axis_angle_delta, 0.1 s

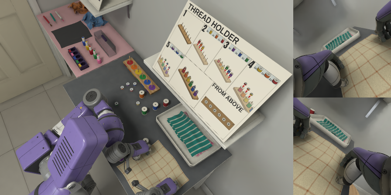R 470 -249 31, 5 0 -100, 100 -5 5, 36, tips 15 21 124, 21 72 126, 4 73 125, -13 73 122. L 482 -64 32, 5 0 -100, -100 5 -5, 36, tips 15 -21 124, 21 -72 125, 4 -73 125, -13 -73 122. Base. Camera 274 -368 1081, 34 45 -83, 79 -61 0

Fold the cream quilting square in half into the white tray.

right position: -0.1 0.0 -0.8; gripper: 3.6; thumb: 0.0 0.0 0.0; index: 0.0 -0.1 0.0; middle: 0.0 0.0 0.0; ring: 0.0 0.1 0.0
left position: -0.1 0.0 -0.9; gripper: 3.6; thumb: 0.0 -0.1 0.0; index: 0.0 0.0 0.0; middle: 0.0 0.0 0.0; ring: 0.0 -0.1 0.0
base: 0.0 0.0 0.0
